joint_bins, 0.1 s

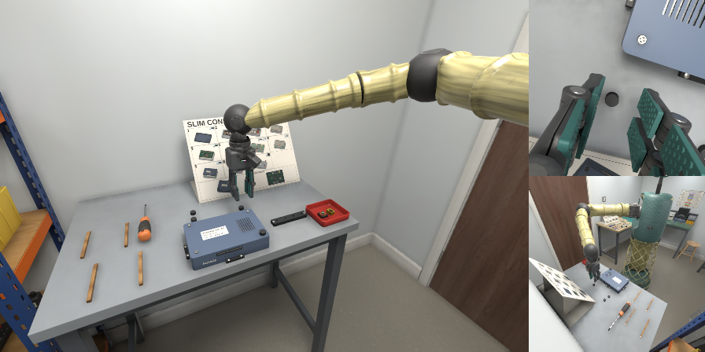R joints 96 52 70 88 95 75 -120, 815 -373 80, -1 1 -100, 43 90 0, 35. Torso joints 665. Base. Camera 329 110 472, 57 -70 -44, -77 -63 1

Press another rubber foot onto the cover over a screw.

126 127 127 125 128 125 127 79 128 128 128 128
